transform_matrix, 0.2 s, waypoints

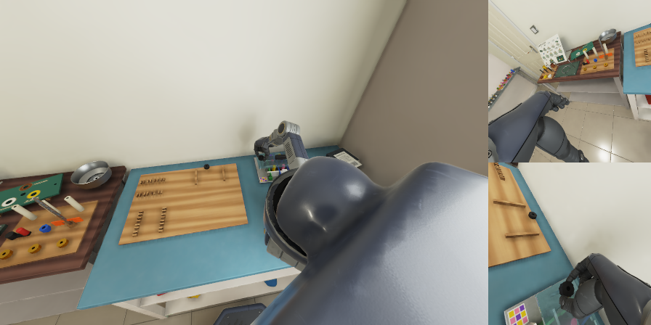R 420 -634 95, 0 0 -100, 99 -15 0, 14, tips 15 26 124, 16 65 125, 7 45 63, -10 43 56, -22 42 51. L 354 394 374, 0 0 -100, -100 0 0, 96, tips 15 12 123, 21 -106 124, 4 -106 125, -13 -107 122, -28 -104 102. Base. Head -52 44. Camera 82 -65 693, 44 -57 -70, -79 -62 0
right matrix: 0.153 0.988 0.000 0.420 0.988 -0.153 0.001 -0.634 0.001 0.000 -1.000 0.095; gripper: 0.014; thumb: 0.015 0.026 0.124; index: 0.016 0.065 0.125; middle: 0.007 0.045 0.063; ring: -0.010 0.043 0.056; little: -0.022 0.042 0.051
left matrix: -0.001 -1.000 -0.002 0.354 -1.000 0.001 -0.001 0.394 0.001 0.002 -1.000 0.374; gripper: 0.096; thumb: 0.015 0.012 0.123; index: 0.021 -0.106 0.124; middle: 0.004 -0.106 0.125; ring: -0.013 -0.107 0.122; little: -0.028 -0.104 0.102
base: 0.000 0.000 0.000
head: -0.906 0.769

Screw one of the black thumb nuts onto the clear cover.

right matrix: 0.387 0.922 -0.001 0.419 0.922 -0.387 0.001 -0.634 0.001 -0.001 -1.000 0.094; gripper: 0.000; thumb: 0.016 0.035 0.122; index: 0.017 0.058 0.123; ring: -0.011 0.042 0.056; little: -0.021 0.041 0.051
left matrix: -0.001 -1.000 -0.001 0.354 -1.000 0.001 -0.001 0.394 0.001 0.001 -1.000 0.374
